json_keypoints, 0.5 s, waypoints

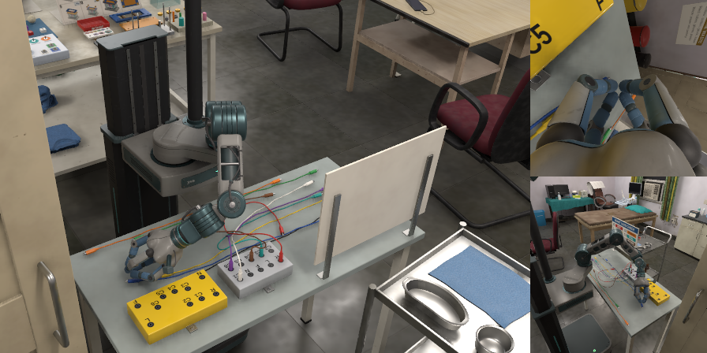R 385 -345 52, -45 -62 -64, -84 4 55, 10, tips 0 -15 157, 14 0 156, 0 14 156, -14 0 156. Base. Camera 1520 -892 1289, -60 53 -60, 63 77 5
{"arm": {"points": [438.9, -270.5, 128.8, 397.6, -345.6, 43.5, 372.2, -344.4, 60.1], "thumb": [0.0, -15.1, 156.9], "index": [14.2, 0.0, 156.4], "middle": [0.0, 14.3, 156.4], "ring": [-13.9, 0.0, 156.1]}, "base": [0.0, 0.0, 0.000]}

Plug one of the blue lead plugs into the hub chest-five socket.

{"arm": {"points": [443.9, -243.8, 151.9, 411.4, -320.1, 61.7, 370.4, -318.1, 88.0], "thumb": [0.0, -24.2, 157.4], "index": [23.9, 0.0, 157.8], "middle": [0.0, 23.9, 157.8], "ring": [-23.7, 0.0, 157.5]}}
